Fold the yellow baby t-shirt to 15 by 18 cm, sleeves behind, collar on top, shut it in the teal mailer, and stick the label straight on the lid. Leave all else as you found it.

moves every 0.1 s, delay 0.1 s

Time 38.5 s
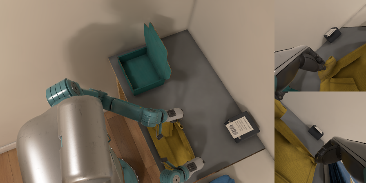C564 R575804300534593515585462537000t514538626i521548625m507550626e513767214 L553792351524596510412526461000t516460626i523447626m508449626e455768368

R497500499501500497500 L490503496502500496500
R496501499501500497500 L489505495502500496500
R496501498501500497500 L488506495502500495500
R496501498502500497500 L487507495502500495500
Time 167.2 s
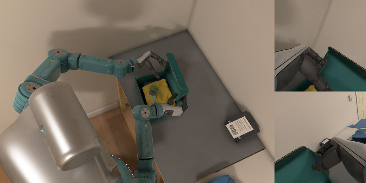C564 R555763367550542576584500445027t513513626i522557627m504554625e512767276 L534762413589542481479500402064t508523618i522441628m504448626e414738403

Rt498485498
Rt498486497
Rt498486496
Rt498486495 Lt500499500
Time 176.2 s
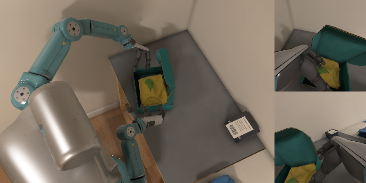C564 R527776361520550584597500478067t507475617i523560628m504553625e508772258 L514774416523562425427460445061t508524617i523447626m504448626e435694409

R495508499 L495507498500499502500
R496507499 L496506499
hold
hold
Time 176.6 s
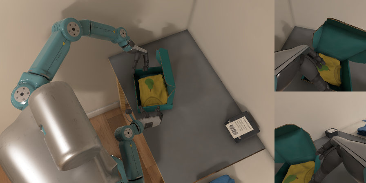C564 R525779361520550584597500478067t507475617i523560628m504553625e506772257 L512777416522563425429458444061t508524617i523447626m504448626e434694409

hold
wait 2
Re494502500
Re481504497
Re471505496
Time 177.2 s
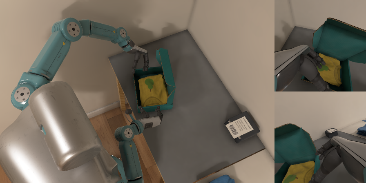C564 R525779361520550584597500478067t507475617i523560628m504553625e505773257 L512777416522563425429458444061t508524617i523447626m504448626e434694409

Rt505510505i500503500m500506500e467503497 Lt505493504i500497501m500495500
R502499498500499500500t508519508i498511498m500518501 L499500499502501500500t507484507i498488499m500487499
R504498495500496500500t507523507i498511497 L499500499504502499500t506479507m500487500
R506497492499494499500t504519504m500512500 L498500498506503498500i499491499
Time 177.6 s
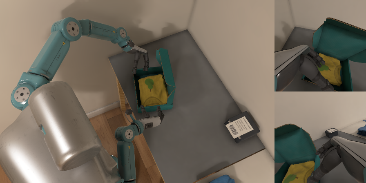C564 R526779360518550585598500479062t513487622i522564628m504563625e495774255 L512777416521564426428459444058t513514622i522442626m504440625e434694409

R507497490499494499500t501515501 L498500498507504498500t501491501
R508496490499493499500t500511500e520498483 L497499498508505498500t501491500
R509496490499492499500t500510499 L496500498508505498500t500489500
R511496489499491499500t500511499e518496481 L496501497509505498500t500489500
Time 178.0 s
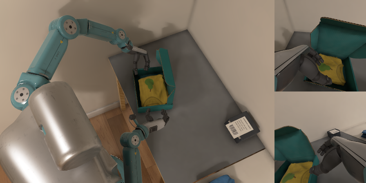C564 R528778356510551585599498489050t515506625i521571625m504571625e501774249 L511777415519571432423468444049t515499625i521435625m504435625e432692410

R512495489499491499500t500513500e517495480 L496501497510505497500t500488500
R512495489498491499500t500503500i500499500m500499500 L496500497510505497500t500487500
R513495489498490499500t500504500i500496500m500498500 L496501496511506497500t500486500
R515494490499489499500t500503500i500500501m501500500 L496503496512507497500t500486500
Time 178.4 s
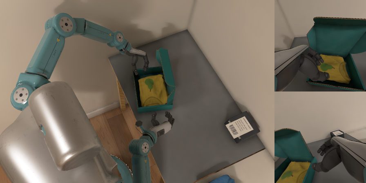C564 R533776351499553585600497503039t515517624i521570625m504571625e510771241 L509778414517580442418479447034t515484625i521435625m504434625e429690411

R516494491499489499500t500505500i500501500m500501500 L495503496512507496500t500497499i500502499m500501499
R515494493498488499500t500505500 L495503496512507496500t500499500i500499500m500500499
R516493494498488498500i500498499m500499500 L494504496512507497500t500499500i500499500m499500500
R516493495498488498500t499500500i500501500m500500501 L495504496513507497500t500493499i500502500m500501500
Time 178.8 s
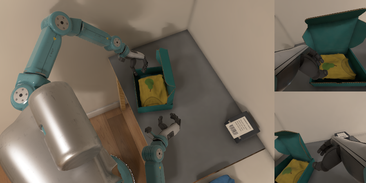C564 R539773348486555582598495520035t515521624i521570625m504571625e523765233 L507780413517588456412493453027t515477624i521436625m504435625e425689411

R516493496498488499500t500502500i500499500m500499500 L494504496513507496500t501488498i500506499m500503500
R516494498498488499500t500501500i500501500m500501500 L494505496513507496500t500499500i500499500m501500500
R517494500498487499500i500501500 L494506496513507496500t500501501
R519494501498487499500 L494506496513507496500
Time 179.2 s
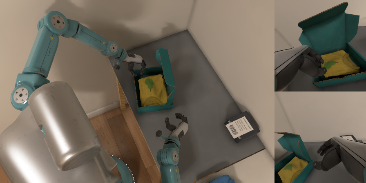C564 R545771346473558577593494537033t515523624i521570625m504571625e537755228 L504782412518594472408506462018t515470624i521437625m504436625e421690412

R521493501498488498500 L493507496512506497500m500499500
R521493502498488498500 L492509496510505498500
R522493503498487499500 L492510496510505497500
R523493504498487499500 L493511496510506497500
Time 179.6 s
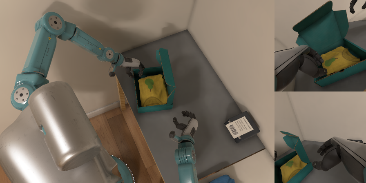C564 R554768347461561569584493554033t515523624i521571625m504571625e549742227 L502785411521597487405516473022t515472625i521434625m505435625e418692413

R523493505498488499500e526460511 L493512497510506497500
R522494505498489499500 L495511497509505497500e490516501
R522495504498491499500 L496510498508504498500e490516501
R521495505499492499500 L498508499506503498500e493514500
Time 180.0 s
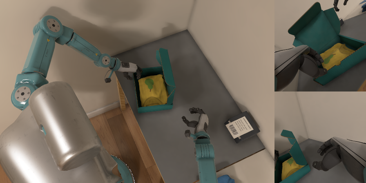C564 R563765348450564559573493568033t515523624i521571625m504571625e560726232 L499790410524597499404524483022t515472625i521434625m505435625e414698414

R522495506499492499500 L499509499504502499500e495514499
R521493507499491499500 L500509500e497512499
R511496504499493500500 L499507500e498508500
R503498502 Le499503500
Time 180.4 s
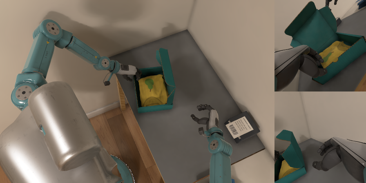C564 R572763351445565552564494576033t515523624i521571625m504571625e563721238 L499794410525597503404525487022t515472625i521434625m505435625e412704413

hold
hold
hold
hold
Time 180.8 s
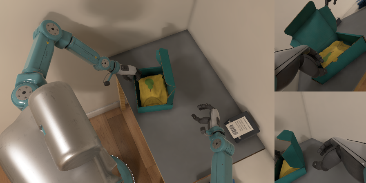C564 R572763351444565551563494577033t515523624i521571625m504571625e563722239 L499794410525597503404526487022t515472625i521434625m505435625e411704413

R510499504499496499500 L500504500
R519496507499492498500 L500508500
R522495509499491499500 L500510500
R520495509499492499500 L500509500
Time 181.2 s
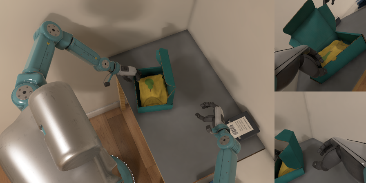C564 R577762352441566546557494582033t515523624i521571625m504571625e563724243 L499796410525597503404525487022t515472625i521434625m505435625e411706413

R518495508499492499500 L500509500
R517496507499493499500 L500508500
R516497507499494499500 L500507500
R514497507499495499500 L500506500
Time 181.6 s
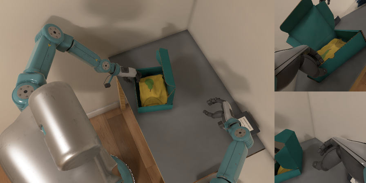C564 R585760355437567538548495588033t515523624i521571625m504571625e563724256 L499800410525597503404526487022t515472625i521434625m505435625e412709413

L500503500
R502499501
hold
hold
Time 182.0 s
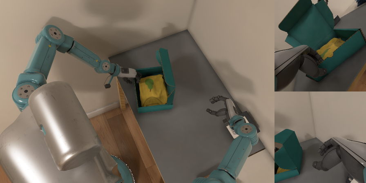C564 R587759357436568536544495589033t515523624i521571625m504571625e562723263 L499801410525597503404526487022t515472625i521434625m505435625e412711413

L500500500500501501500t500496500i500502500m500502500
L501500500500501502500t500494500i500504500m500504500
L501500500500500504500i500504500
L501500500500500505500t500494500i500504500m500504500
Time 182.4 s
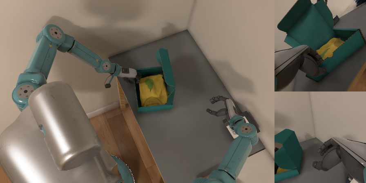C564 R587759357436568536545495589033t515523624i521571625m504571625e562723263 L499801409523597503404524488016t515468625i521437625m505437625e413710413

L501500500499500505500t500495500i500504500m500504500
L500500500499500505500t500495500i500505500m500504500
L501500500499500505500t500495500i500505500m500504500
L501499500500500505500t500495500i500505500m500504500
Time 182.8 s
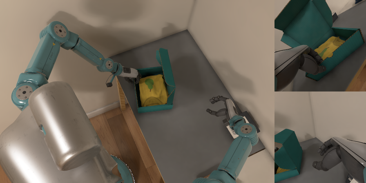C564 R587759357436568536545495589033t515523624i521571625m504571625e562723263 L499801409516599502402516487005t515462625i521442625m505442625e418705413

L501499500500500504500t500495500i500505500m500504500
L501500500499500503500t500499499m500505500e508495499
Lt500496498i500502499m500500499e502498500
L500500500500500501500t501489496i499505498m500501499
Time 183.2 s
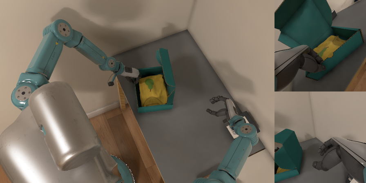C564 R587759357436568536545495589033t515523624i521571625m504571625e562723263 L499801410511599501401511487000t515461625i521446626m505445626e423701412

Lt501483494i499508496m500503498
L500500500t502483494i499510496m500505498
hold
L500500499500499500500
L501499497500498500500
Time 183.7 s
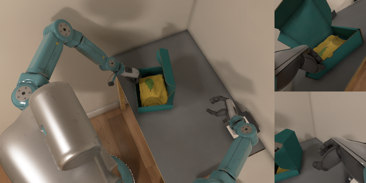C564 R587759357436568536545495589033t515523624i521571625m504571625e563723263 L499801409510599501401510487000t515458624i521445625m504445625e423701412

L502499494500498500500e500502500
L503500493500497500500e500503500
L503501492500496500500e503502499
L504500490500496500500e504502499
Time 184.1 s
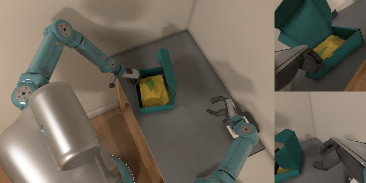C564 R587760357436568536545495589033t515523624i521571625m504571625e563723263 L499801408510599501402510484000t515458624i521445625m504445625e424702412

L504499489500496500500e504503499
L504500489500495500500e504504499
L504500489500495500500e504504499
L504500488500495500500e504505499
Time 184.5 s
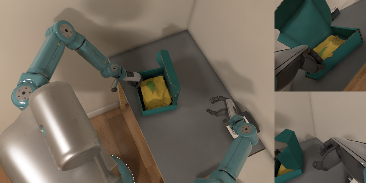C564 R587759357436568536545495589033t515523624i521571625m504571625e563723263 L501801403510599502403510477000t515458624i521445625m504445625e425703412

L504500487500495500500e503506499
L505500486500494500500e504509498
L505500486500494500500e502512498
L505500486500494500500e501514498
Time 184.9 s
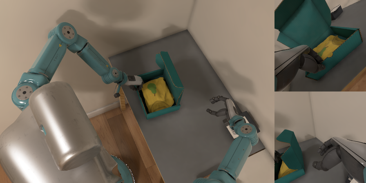C564 R587759357436568536545495589033t515523624i521571625m504571625e563723263 L503801398510599503405510469000t515458624i521445625m504445625e427705411

L505500486500494500500e501515498
L505500486500494500500e503514497
L505500485500494500500
L505500485500494500500
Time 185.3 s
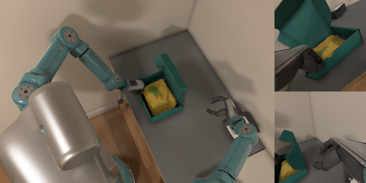C564 R587760357436568536545495589033t515523624i521571625m504571625e563723263 L505801392509599504409510461000t515458624i521445625m504445625e428711410

R500500500 L505500485500494500500
L505499485500494500500
L505500485500494500500
L505500486500494499500
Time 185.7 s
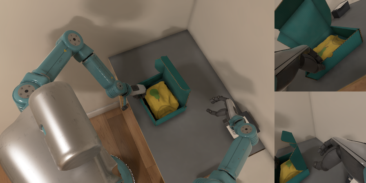C564 R587759357436568536545495589033t515523624i521571625m504571625e563723263 L507801385509600505413510453000t515458624i521445625m504445625e432715408

L505500487500494500500
L505500487500494500500
L505500487500495500500e515504493
L505500487500495500500
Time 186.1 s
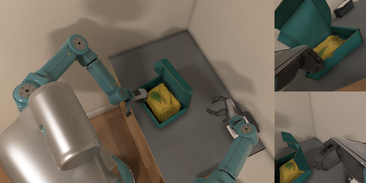C564 R587759357436568536545495589033t515523624i521571625m504571625e563723263 L509801379509599506417510445000t515458624i521445625m504445625e437718406

L504500488500495500500
L504500489500495500500
L504500490500496500500
L503500491500496500500
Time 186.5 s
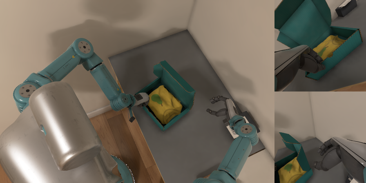C564 R587759357436568536545495589033t515523624i521571625m504571625e563723263 L511801374508599506422510439000t515458624i521445625m504445625e443720403

L503500492500497500500
L503500493500497500500t501486494i499511495m500505497
L502500494
L501500497500499500500
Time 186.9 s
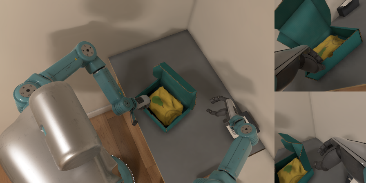C564 R587759357436568536545495589033t515523624i521571625m504571625e563723263 L512801371508599506425510435000t515458624i521446625m504445625e446723400

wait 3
Lt501491497i500506498m500502499
Lt500499500i500501500m500501500
L500499500t500501500i500499500m500499500
Lt500501500i500499500m500498500
Lt500502500i500498500m500498500
Lt500502500i500497500m500497500
Lt500509499i500492499m500492500
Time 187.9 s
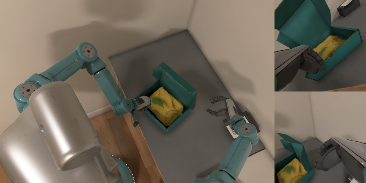C564 R587759357436568536545495589033t515523624i521571625m504571625e563723263 L513801370508599507426510434002t515461625i521444625m504444625e446723400

Lt500513500i500488500m500488500
hold
Lm500495501
Lt500503500
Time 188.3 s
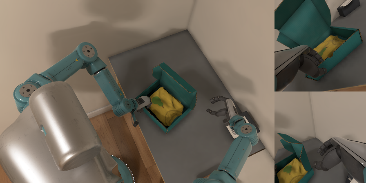C564 R587759357436568536545495589033t515523624i521571625m504571625e563723263 L513801370508599507426510434024t515472624i521433625m504433625e446723400

hold
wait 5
L500499500
L500498500
L500498500
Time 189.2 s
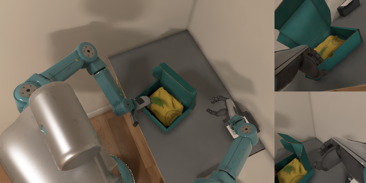C564 R587759357436568536545495589033t515523624i521571625m504571625e563723263 L513801370508599507425510434029t515475624i521431625m504432626e446723400

L500498500
L500497500
L500495501
L499492501499501499500
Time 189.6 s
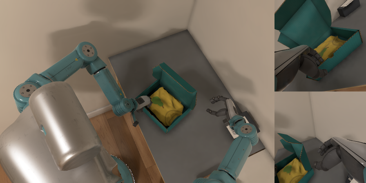C564 R587759357436568536545495589033t515523624i521571625m504571625e563723263 L513800370508599507425510434029t515475624i521431625m504432626e446722400

L499490501e496491505
L499488502498501499500e497489505
L499486502
L499486502
